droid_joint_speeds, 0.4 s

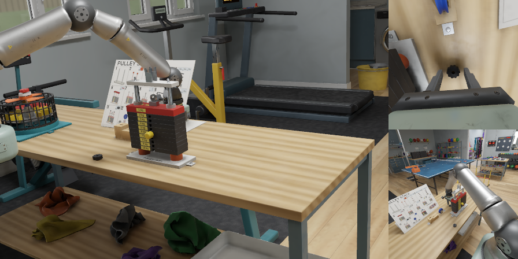R joints 26 64 -2 72 2 43 66, 606 -281 805, 0 1 -100, 100 -6 0, 52. Torso joints 584. Base. Camera -536 -1310 1294, 74 61 -28, 61 -78 -9

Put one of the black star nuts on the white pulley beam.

[0.00, 0.04, 0.00, -0.02, 0.00, -0.02, 0.00, 0.53, 0.000, 0.000, 0.000, 0.000]
